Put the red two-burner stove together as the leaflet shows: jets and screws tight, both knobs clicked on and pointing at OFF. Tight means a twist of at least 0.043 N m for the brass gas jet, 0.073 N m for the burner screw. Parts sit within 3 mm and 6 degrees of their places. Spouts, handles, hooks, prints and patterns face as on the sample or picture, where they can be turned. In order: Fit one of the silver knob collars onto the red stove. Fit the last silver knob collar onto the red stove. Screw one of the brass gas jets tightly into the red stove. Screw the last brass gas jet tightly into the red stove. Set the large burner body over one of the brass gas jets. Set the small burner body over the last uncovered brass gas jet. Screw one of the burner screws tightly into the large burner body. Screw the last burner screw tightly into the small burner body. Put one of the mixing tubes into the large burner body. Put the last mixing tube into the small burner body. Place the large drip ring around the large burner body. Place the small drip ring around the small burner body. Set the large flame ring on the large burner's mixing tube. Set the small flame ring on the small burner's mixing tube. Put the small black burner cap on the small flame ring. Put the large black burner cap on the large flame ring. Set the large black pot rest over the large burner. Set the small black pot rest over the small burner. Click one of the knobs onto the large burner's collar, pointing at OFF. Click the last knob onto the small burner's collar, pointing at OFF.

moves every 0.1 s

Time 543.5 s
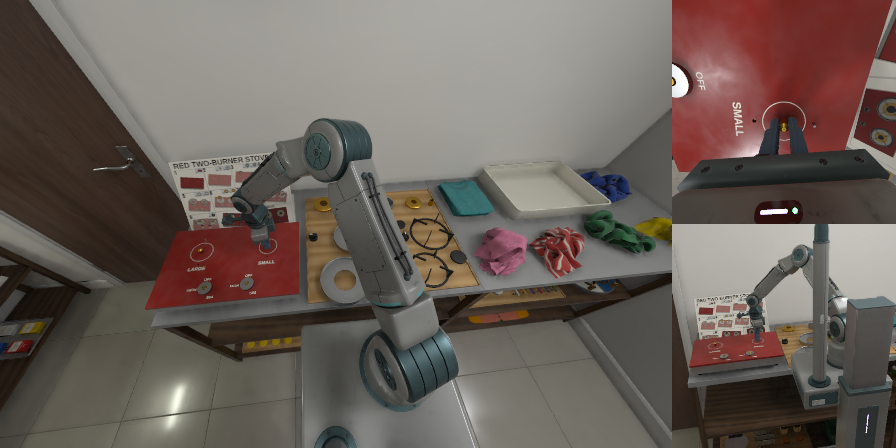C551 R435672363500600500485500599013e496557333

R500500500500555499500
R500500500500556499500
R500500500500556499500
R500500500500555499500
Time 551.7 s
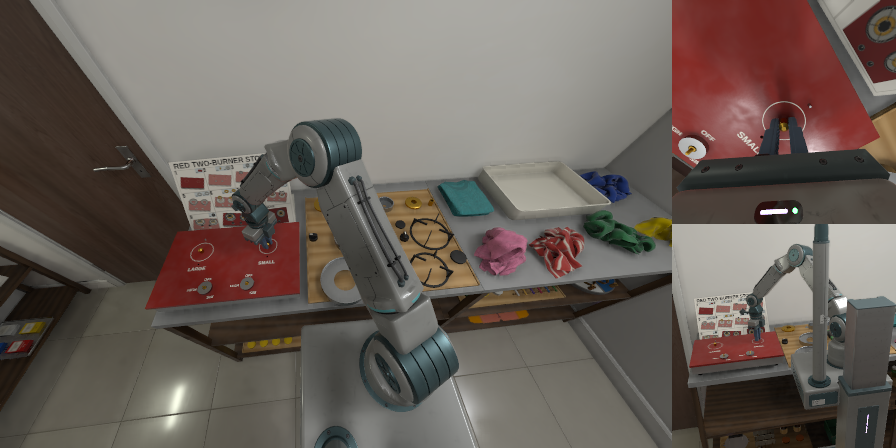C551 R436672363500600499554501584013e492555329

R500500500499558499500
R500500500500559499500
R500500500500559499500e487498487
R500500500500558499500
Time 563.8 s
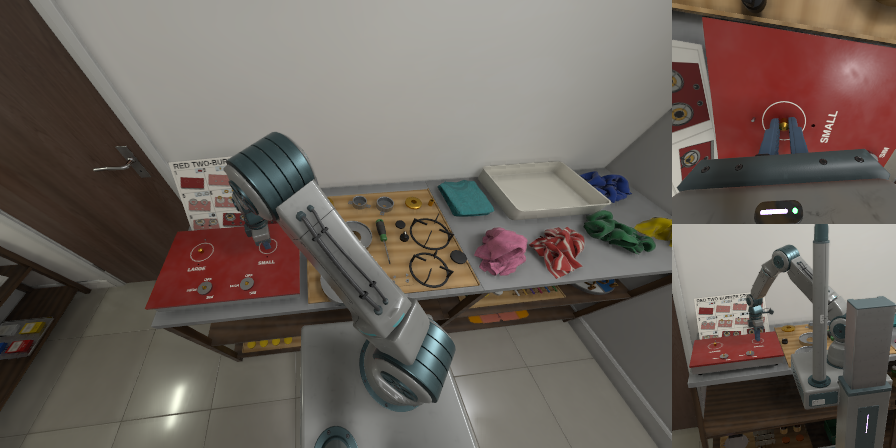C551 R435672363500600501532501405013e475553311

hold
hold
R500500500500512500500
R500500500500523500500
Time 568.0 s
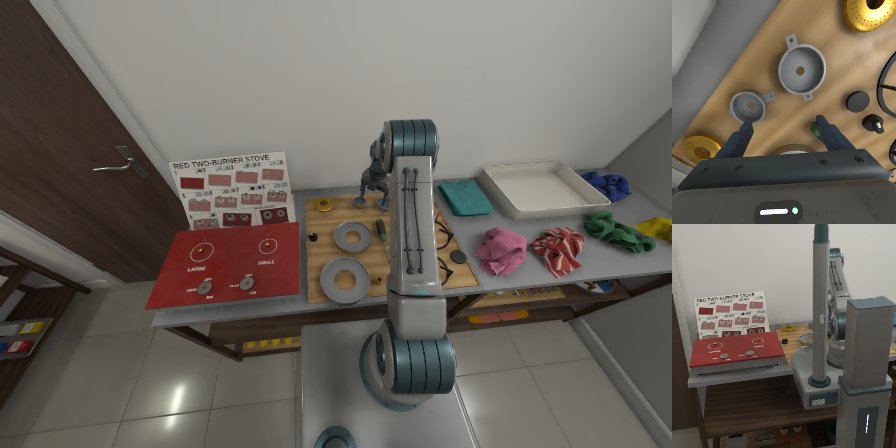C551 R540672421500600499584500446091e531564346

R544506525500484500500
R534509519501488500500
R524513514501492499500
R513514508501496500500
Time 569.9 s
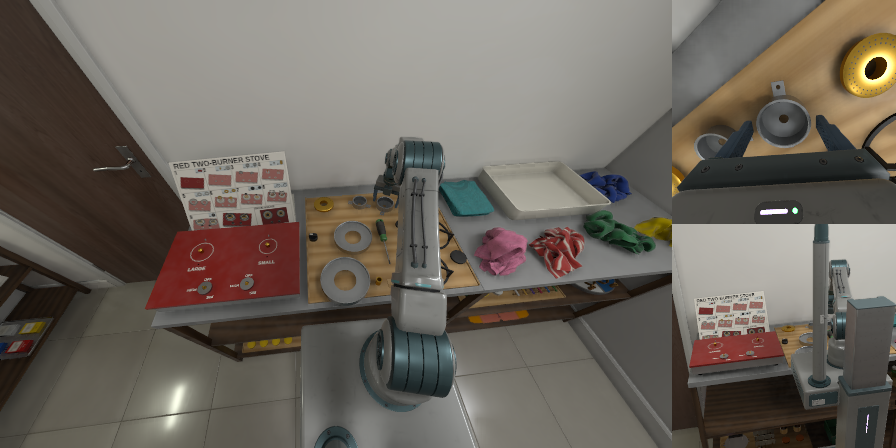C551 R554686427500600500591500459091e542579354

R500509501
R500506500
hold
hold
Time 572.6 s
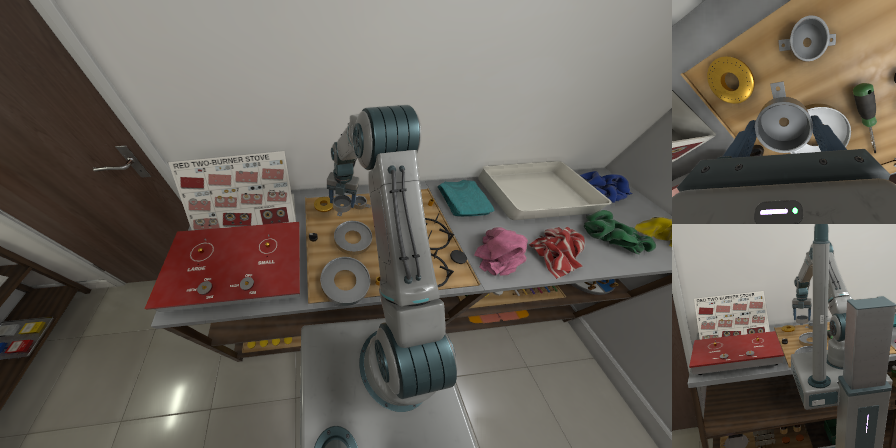C551 R501665406500600500596500472076e516554337

R433495473500495501500
R434496472500496500500
R433496472500496500500
R433495472500495500500
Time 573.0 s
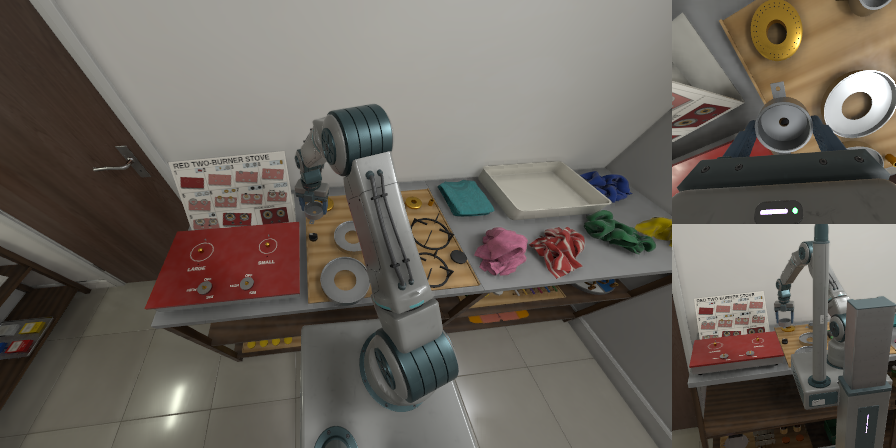C551 R473663395500600500597500478076e503552331

R433495473500495500500
R433495473500495501500
R433496472499495501500
R434495473500495500500
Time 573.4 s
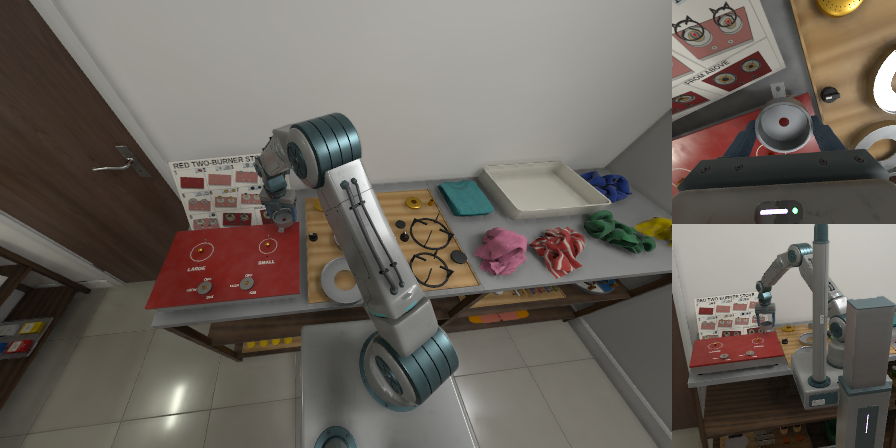C551 R445661384500600500599500485076e490554326

R434495473500496500500
R433496473500496500500
R434496473500495501500
R434496473500495501500
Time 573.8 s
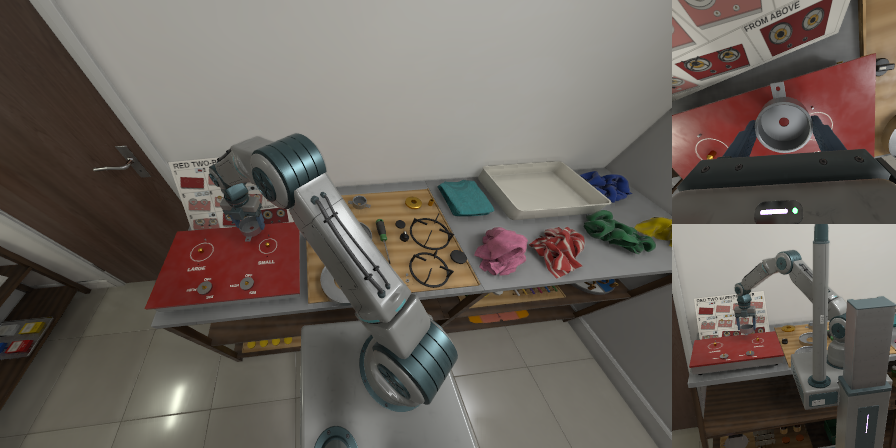C551 R418660373500600500600500491076e477560321

R434495473500495500500
R434495473500495500500
R439496475500496501500
R447498478500496501500
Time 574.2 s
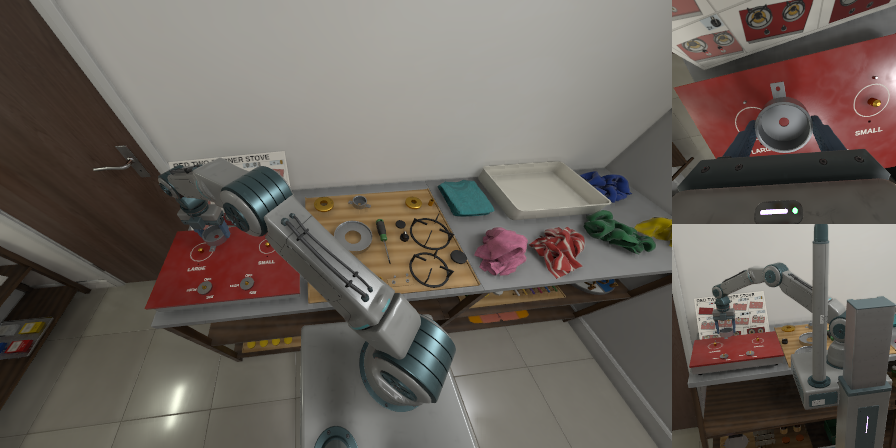C551 R391658362500600500600500498076e462573317

R459503484
R470509488500498500500
R483511494
R493511497
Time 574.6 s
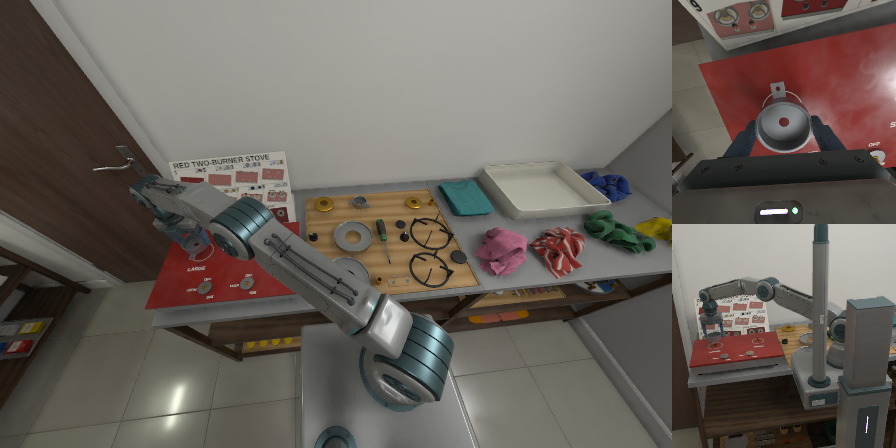C551 R378661357500600500600500501076e454587314

R499510500
R501509500
R501506501
hold
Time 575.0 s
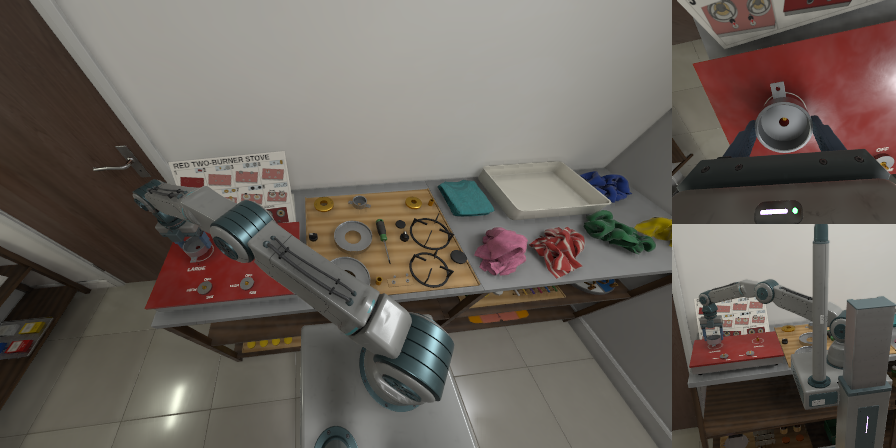C551 R378665357500600500600500501076e453589314

hold
hold
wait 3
R500500499
R501502499501499500500
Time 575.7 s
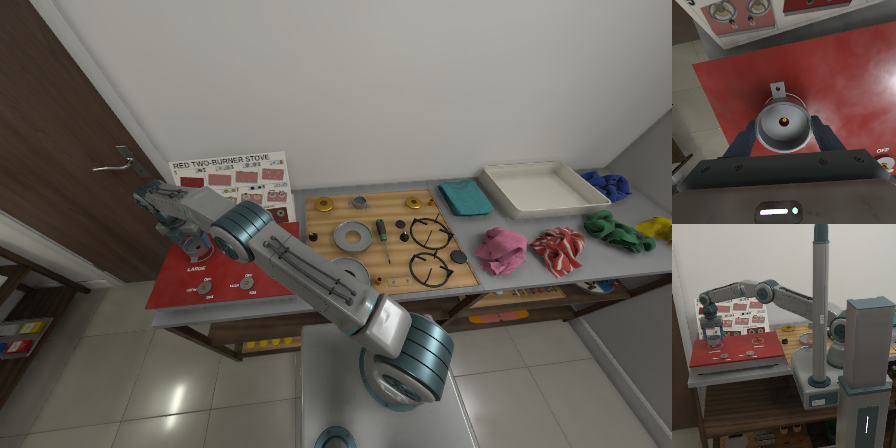C551 R378665357500600500600500501076e453589314

R501504499
R501505499
R500505500
R500504500
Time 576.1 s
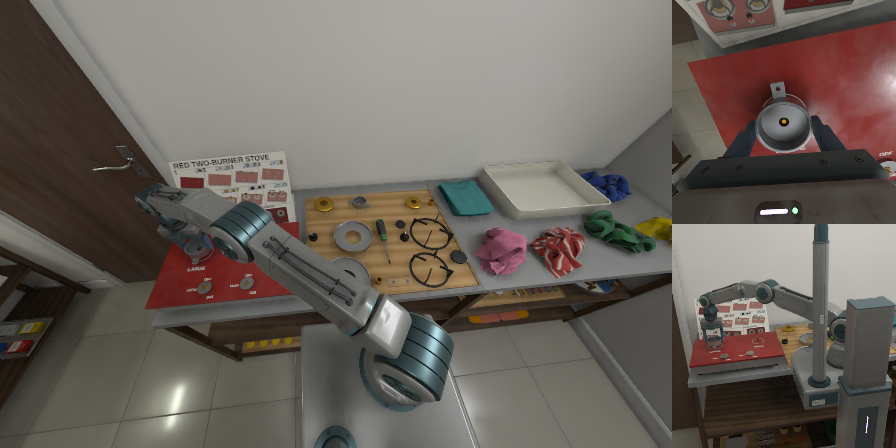C551 R378667357500600500600500502076e453589314

R500504500
R500504500
R500505500
R500504500
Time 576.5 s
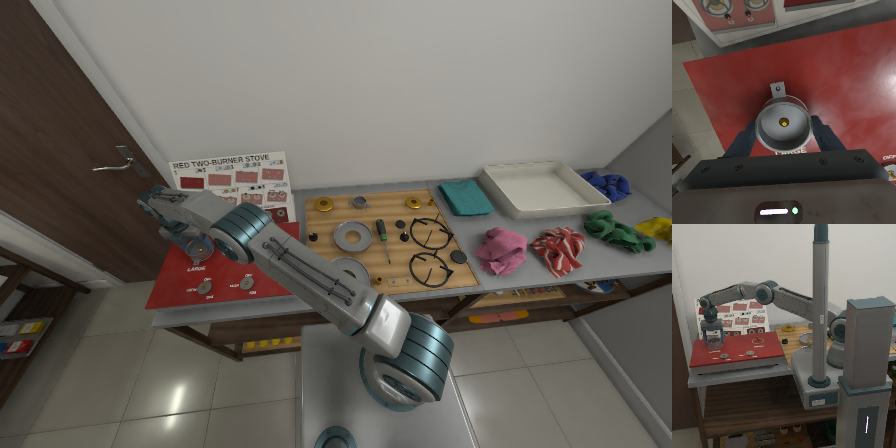C551 R378669357500600500600500502076e453590314

R501504500
R501504500
R500504500
R500502500
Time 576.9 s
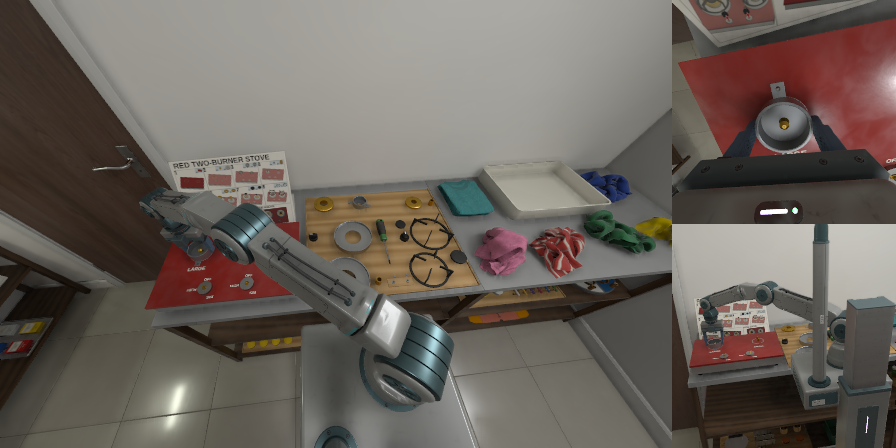C551 R378671357500600501600500502076e452591314

hold
hold
R501501500500500499519
hold
hold
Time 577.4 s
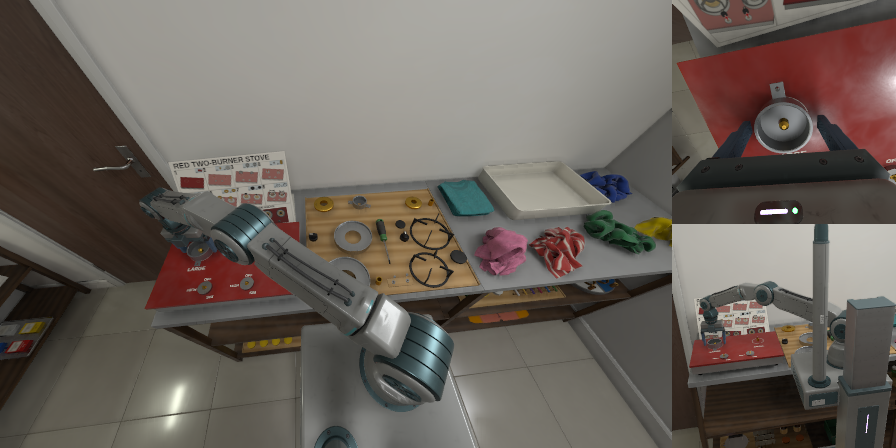C551 R378671357500600501600500502094e452591314

R500499500
hold
hold
hold
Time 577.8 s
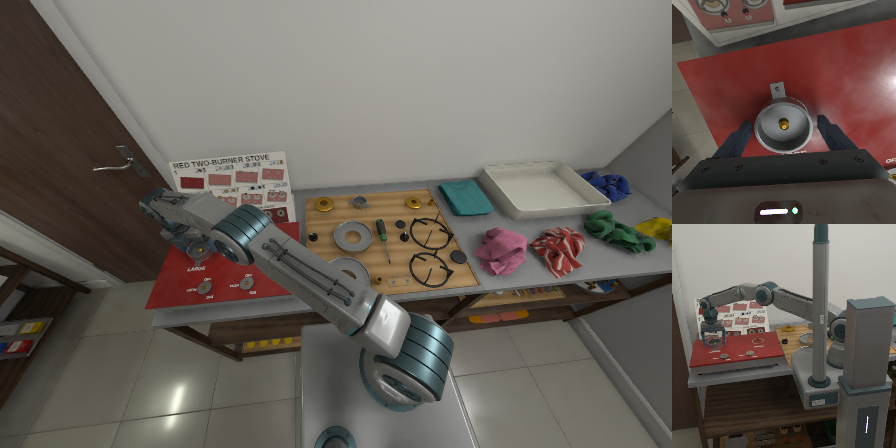C551 R378671357501600501600499502095e452591314

R500484500
R503469501500500500484
R516463506500503501500
R533472512499507500500
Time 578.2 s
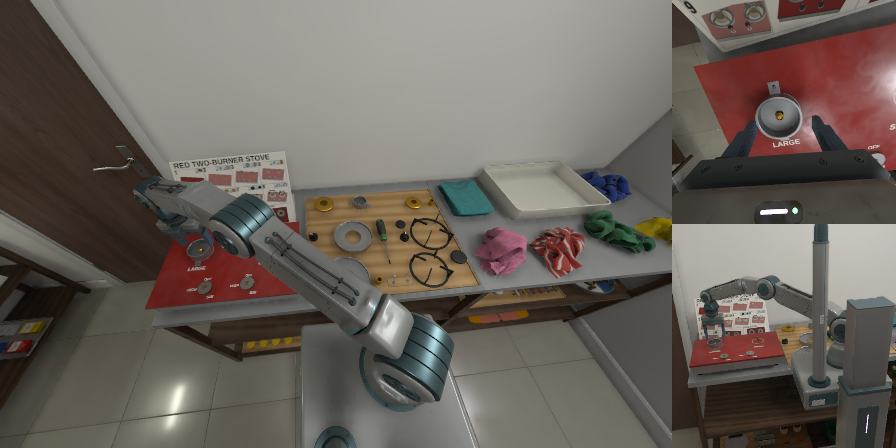C551 R382660358500600501600500499079e455584314

R549486520499511500500
R559499523500514500500
R565506525500515500500
R566506526500515500500
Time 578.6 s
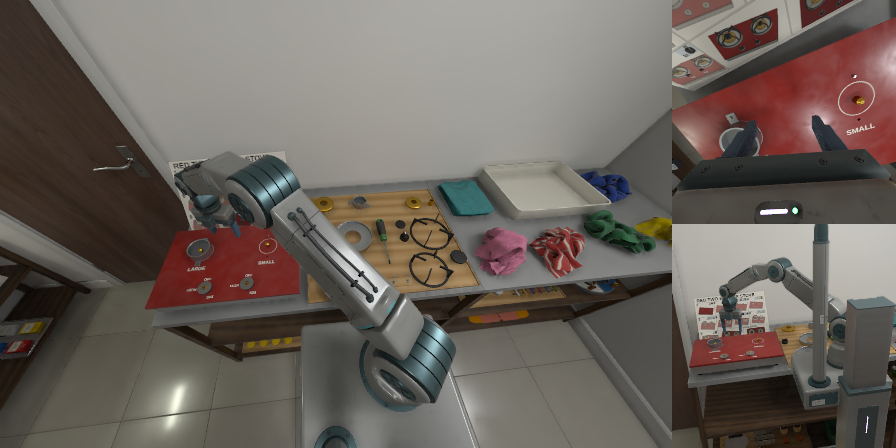C551 R406659368500600500598500480079e468566317

R565507526500515500500
R564507526500515499500
R564507526500515499500
R563507527499515500500
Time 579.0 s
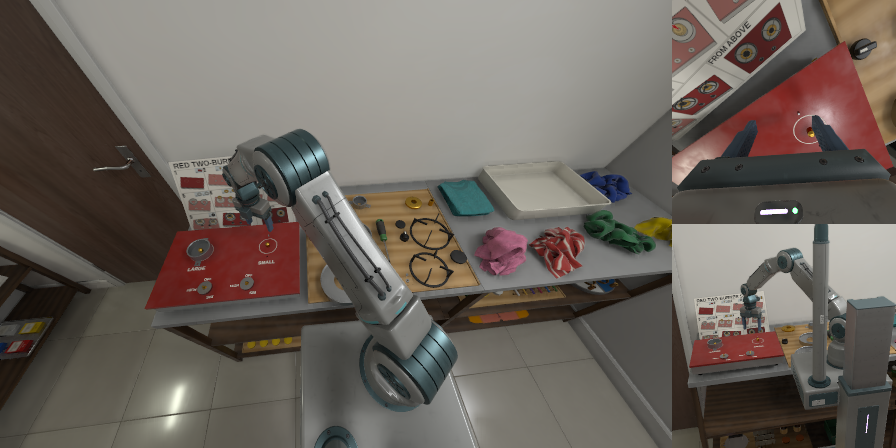C551 R432662378500600500591500459079e480557321

R563506529500515500500e530490516
R563506530500515500500e529493516
R562507531500514500500
R561508532500515500500
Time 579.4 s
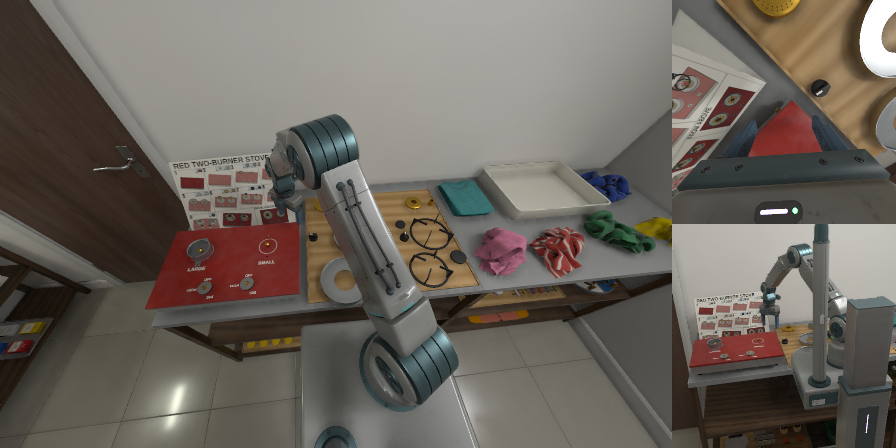C551 R458665390499600500581501441079e491554327

R561507533500515500500
R561507534500515500500
R560507535500515500500
R559507536500515499500
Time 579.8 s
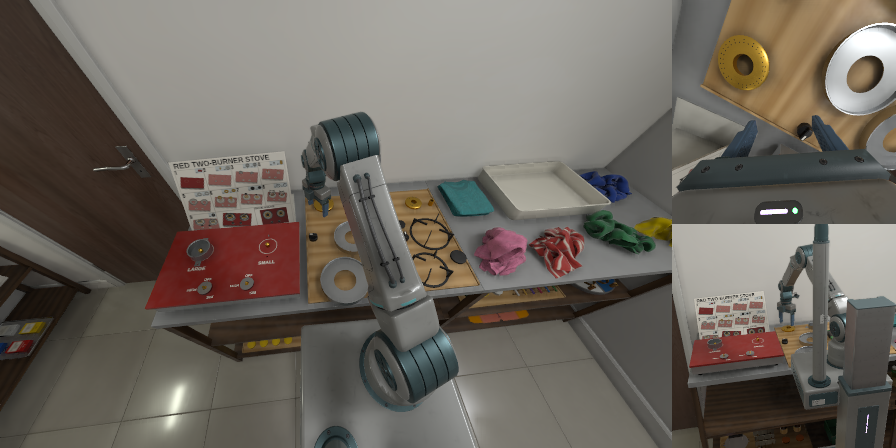C551 R483668404499600500566500425079e501556335

R558506537500514500500
R558507537500514500500
R558507537500515500500
R556507536500514500500
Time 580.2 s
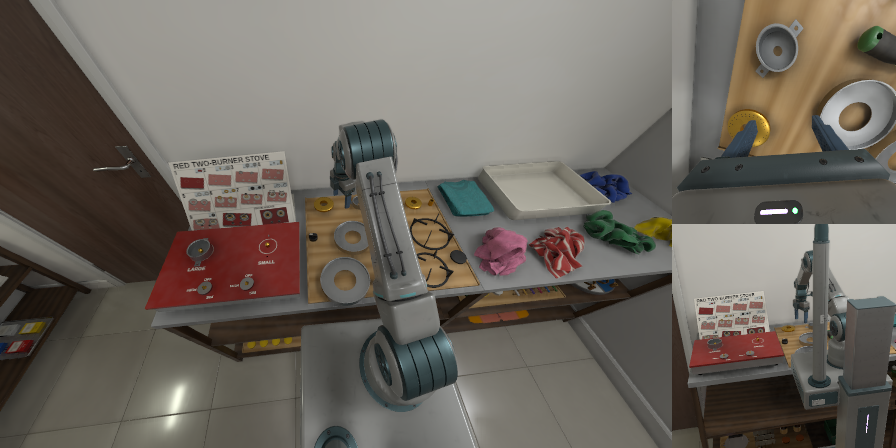C551 R506671419500600500549500413079e511564344

R551506532500513500500
R544507527501511500500
R533510521501508500500
R523514515501506500500
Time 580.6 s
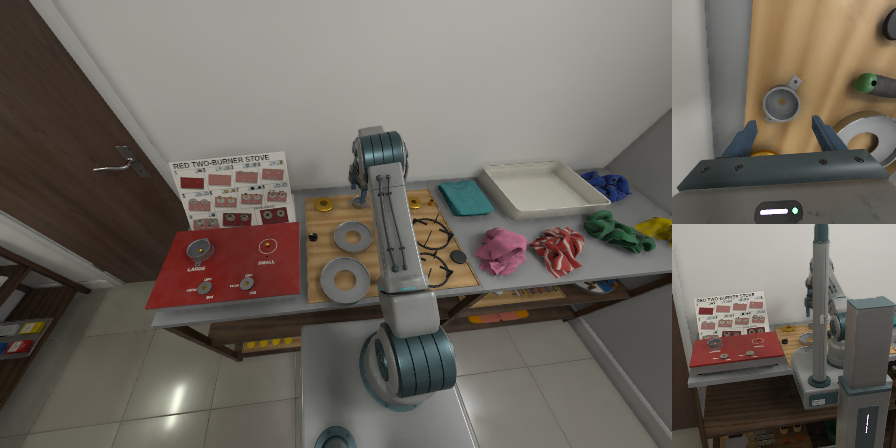C551 R523675429499600500537500407079e520573351

R512515508
R504513503
R500510500500500500500
R500509500
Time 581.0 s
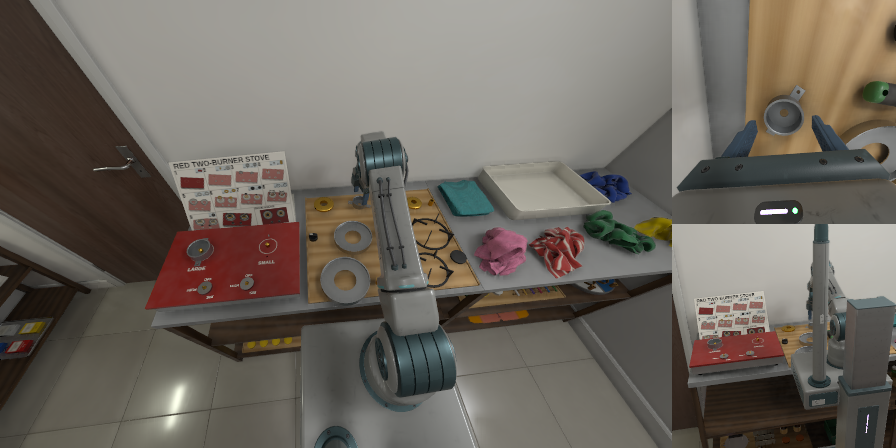C551 R525680431499600500535500406079e522578354

hold
hold
hold
hold
hold
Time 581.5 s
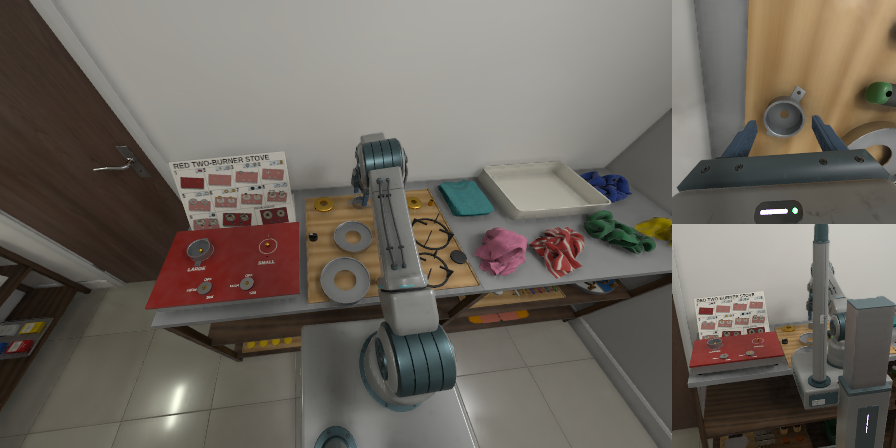C551 R525681431499600500535500406079e522578354

R500505500500501499500
R500510499
R500513499
R500512500
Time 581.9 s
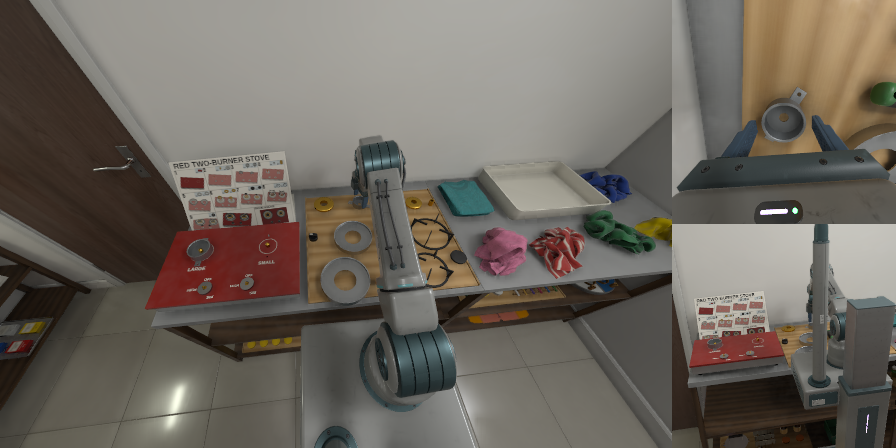C551 R525684431500600500534500406079e521580355

R500510500
R500509500
R500505500
hold
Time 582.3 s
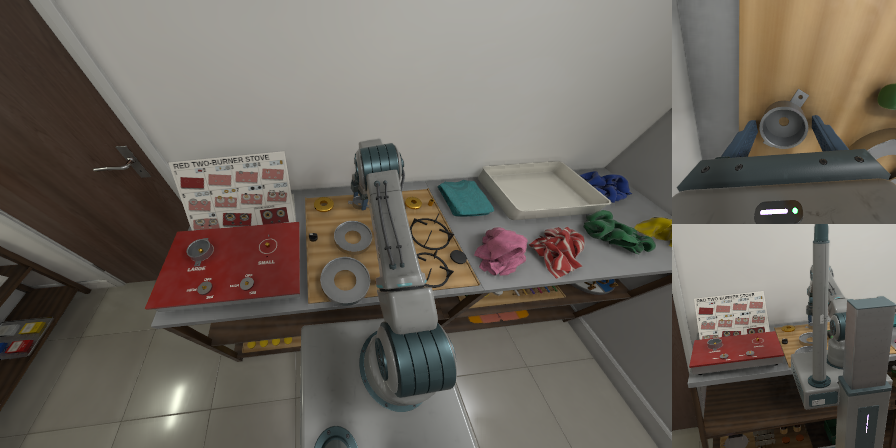C551 R525687431500600500534500406079e521583355

R500500500
R500500499500500500460
R500500500500500500460
R500500500500500500460
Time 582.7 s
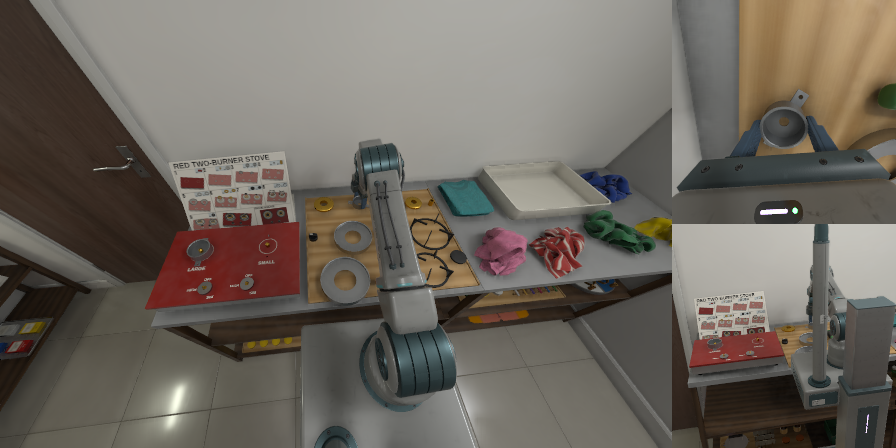C551 R525688431500600500534500406063e521582355

R500500500500500500490
R501500500500500500490
R501500500500500500490
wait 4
R495484496500497500500
R489468491500493500500
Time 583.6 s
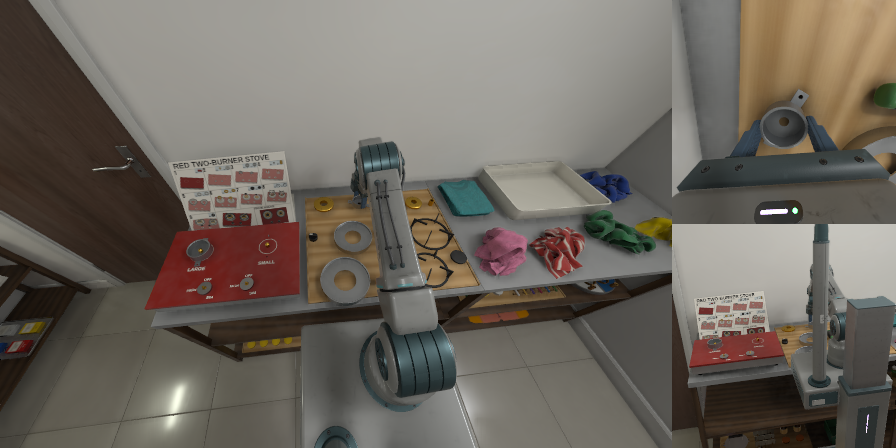C551 R524684429500600500537500407063e521581354

R476463483500486500500
R466472474500479500500
R460482470500475500500
R459487468500474500500
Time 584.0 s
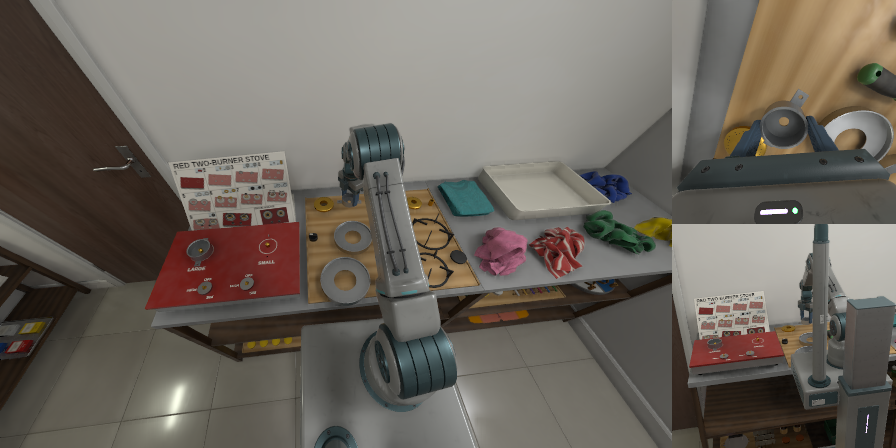C551 R510673420500600501562501422063e516567347

R460490468499474500500
R459491469499474500500
R460491469500475500500
R460491469500475500500
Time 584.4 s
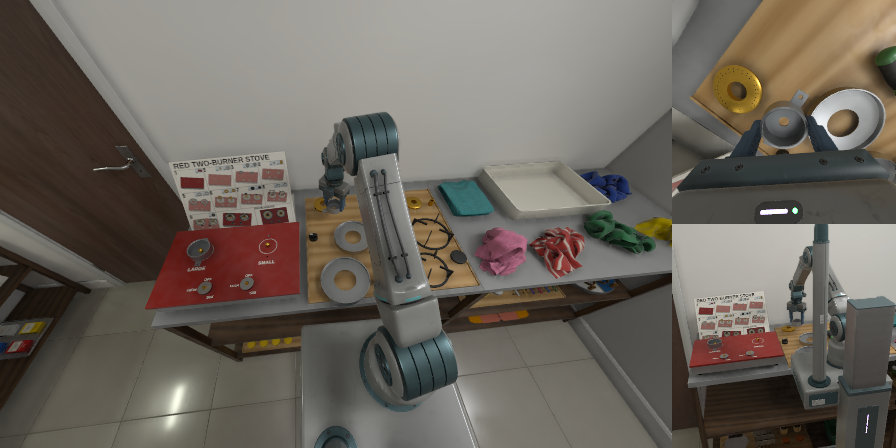C551 R494670407500600500586500449063e511558340

R459491468500474500500
R459491469500474500500
R460490469500475500500
R460490469499475500500
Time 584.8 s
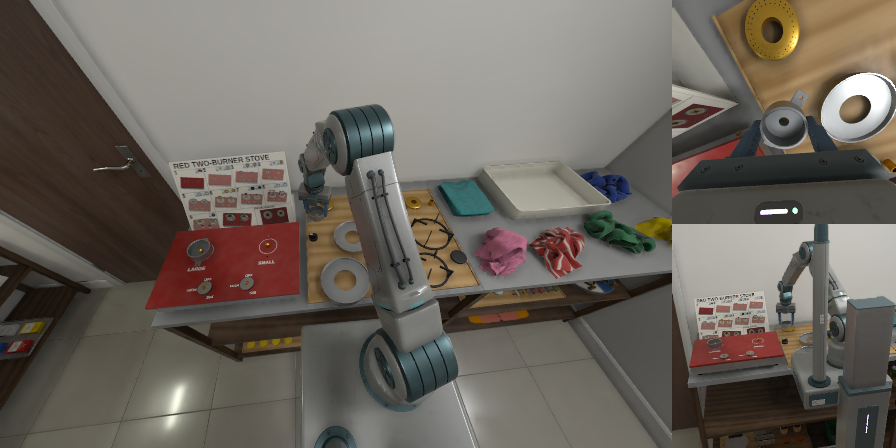C551 R477666394500600501599500483063e506552333

R460491469500475500500
R460491469500474500500
R459491468500474500500
R460491469500474500500e492495490
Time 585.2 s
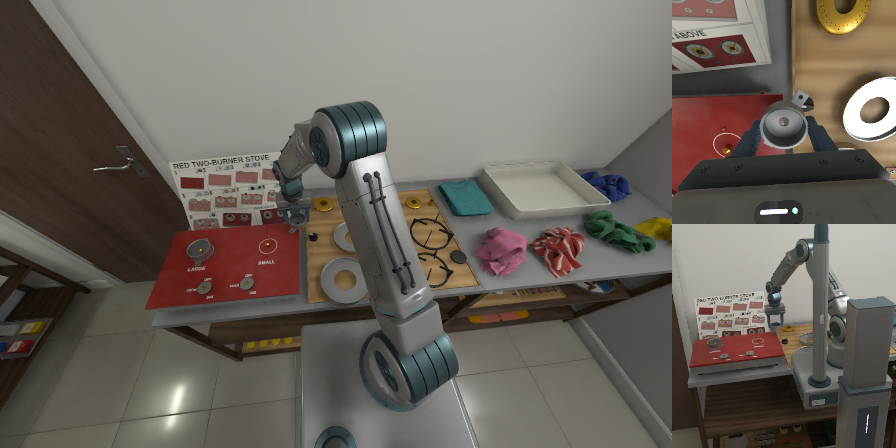C551 R460662382500600501598500520063e501548327

R460491469500475500500
R460491469499475500500
R461491470499475500500
R463493472500477501500
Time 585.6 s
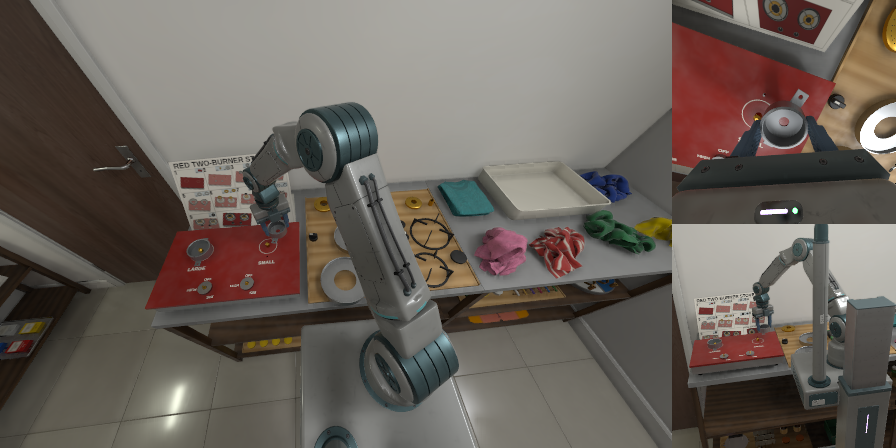C551 R444659369501600500585500553063e497547323

R470499477500481501500
R476505481500485500500
R486510490500491500500
R494511496
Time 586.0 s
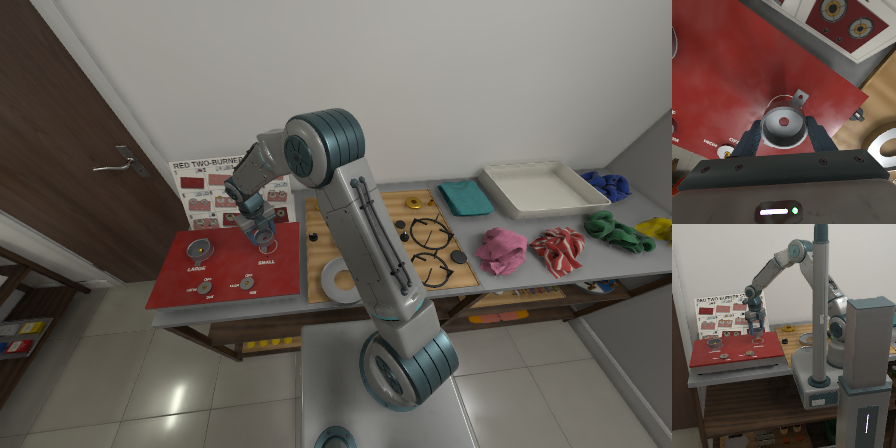C551 R435661363500600500574500568063e493549322

R500511499
R501509500500500500500
R500506500
hold
